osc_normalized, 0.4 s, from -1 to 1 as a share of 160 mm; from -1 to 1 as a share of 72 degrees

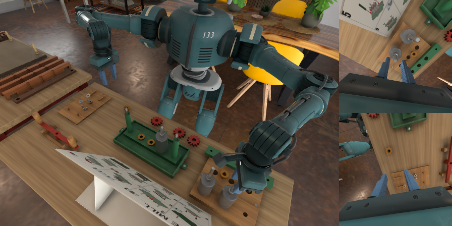R 318 -298 988, 0 1 -100, 99 -16 0, 46. L 561 295 974, 0 0 -100, -97 -23 0, 30. Base. Camera 846 181 1475, -66 -24 -72, -38 92 5

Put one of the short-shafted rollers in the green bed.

[0.000, 0.000, 0.000, 0.000, 0.000, 0.000, 0.16, -0.001, 0.007, -0.222, 0.000, 0.001, -0.039, 0.46, 0.000, 0.000, 0.000]
